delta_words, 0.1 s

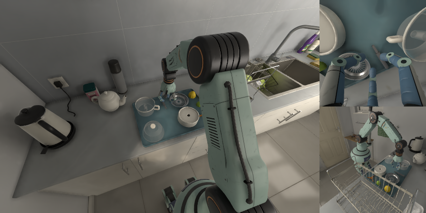R 50 582 539, 0 100 0, -73 0 68, 40, tips 0 -28 146, 24 14 147, -24 14 147. Base. Camera 675, 0 77 63, 100 0 0

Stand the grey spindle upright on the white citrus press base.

R left 16 down 4 away 11 ccw 1t500500500i500500500m500500500 B500500500
